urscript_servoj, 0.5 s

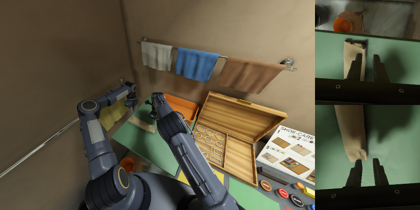R joints -51 81 -41 50 33 75 -52, 508 161 76, -13 5 -99, 96 -26 -14, 20. L joints 39 63 55 61 -69 88 -93, 568 377 74, -13 4 -99, 96 -26 -14, 20. Torso joints 579. Base. Head 15 45. Camera 53 24 735, 68 18 -71, 26 -97 0
servoj([-0.8949, 1.4157, -0.7238, 0.8686, 0.5731, 1.3074, -0.9049]) # right
rq_move(209) # right
servoj([0.6773, 1.0997, 0.9532, 1.0587, -1.2031, 1.5406, -1.6221]) # left
rq_move(210) # left
set_torso([0.579])
set_base([0.000, 0.000, 0.0000])
set_head([0.2602, 0.7865])

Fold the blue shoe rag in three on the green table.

servoj([-1.1009, 1.2623, -0.8141, 1.1702, 0.4950, 1.0973, -0.8970]) # right
servoj([0.8506, 0.9425, 1.0910, 1.3440, -1.1747, 1.3548, -1.5268]) # left
set_head([0.2631, 0.7861])
